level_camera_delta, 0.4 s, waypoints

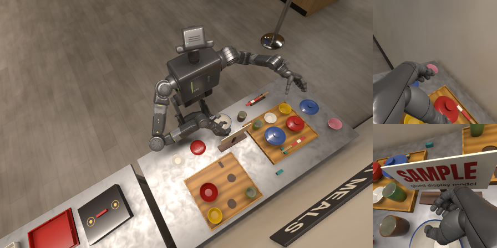R 171 1098 466, 59 60 54, 42 34 -84, 30, tips 16 25 124, 21 69 125, 4 69 125, -12 69 121, -28 71 110. L 589 963 629, 9 50 -86, -99 0 -11, 96, tips 15 10 124, 21 -103 125, 4 -103 125, -13 -104 122, -28 -102 103. Base. Camera 1215, -9 91 41, 100 10 0

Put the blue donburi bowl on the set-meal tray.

R500534501500500500492t500503500i500498500m500497500r499498500l500497500 L499499500500500500499t500500500i500500500m500500500r500499499l500501500 B500500500
